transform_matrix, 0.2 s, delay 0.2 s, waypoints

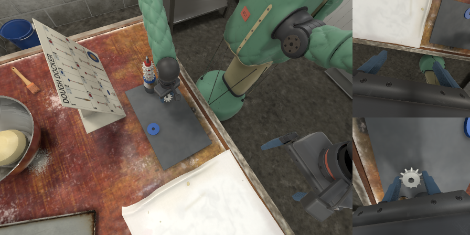R 691 169 50, 0 0 -100, 96 29 0, 52. L 605 605 379, 0 0 -100, 0 -100 0, 110. Camera 858 502 737, -22 -29 -93, -90 43 8
right matrix: -0.288 0.958 -0.003 0.691 0.958 0.288 0.000 0.169 0.001 -0.003 -1.000 0.050; gripper: 0.052
left matrix: 1.000 0.001 -0.002 0.605 0.001 -1.000 -0.001 0.605 -0.002 0.001 -1.000 0.379; gripper: 0.110

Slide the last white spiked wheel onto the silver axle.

right matrix: -0.288 0.958 -0.003 0.693 0.958 0.288 0.001 0.158 0.001 -0.003 -1.000 0.148; gripper: 0.043
left matrix: 1.000 0.001 -0.001 0.604 0.001 -1.000 0.000 0.605 -0.001 0.000 -1.000 0.380
